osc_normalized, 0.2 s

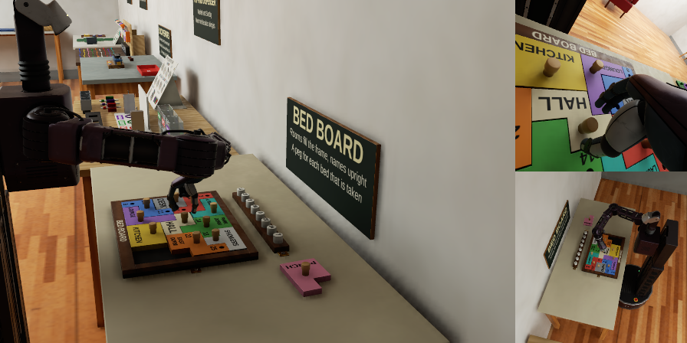R 383 17 66, 1 -1 -100, -75 66 -2, 44, tips 12 11 104, 20 67 105, 5 67 105, -8 34 55, -18 33 50. Base. Camera 140 -1391 641, 29 90 -32, 95 -30 0

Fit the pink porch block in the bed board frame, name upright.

[0.053, -0.093, 0.099, 0.006, 0.012, -0.108, -0.10, 0.000, 0.000, 0.000, -0.001, 0.007, -0.002, 0.000, 0.000, 0.000, 0.000, 0.000, 0.000, 0.000, 0.000, 0.000, 0.000, 0.000, 0.000]
